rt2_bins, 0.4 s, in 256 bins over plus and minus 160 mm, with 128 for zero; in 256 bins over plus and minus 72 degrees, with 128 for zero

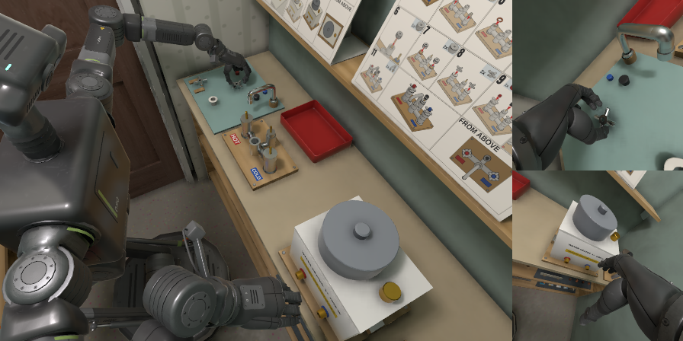R 362 -292 237, 0 0 -100, 100 0 0, 96, tips 15 -12 123, 21 106 124, 4 106 125, -13 107 122, -28 104 102. L 424 586 46, 0 -1 -100, -100 -7 0, 42, tips 15 -19 124, 24 -75 125, 6 -76 125, -10 -40 67, -21 -39 60. Base. Camera 347 -406 834, 8 56 -82, 99 -17 -2

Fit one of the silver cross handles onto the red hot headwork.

0 128 128 128 128 128 128 0 128 128 128 128 128 128 128 128 128 128 128 128 128 128 128 129 128 117 128 128 128 175 128 123 128 128 134 128 128 133 128 128 128 128 128 128 128 128 128 128
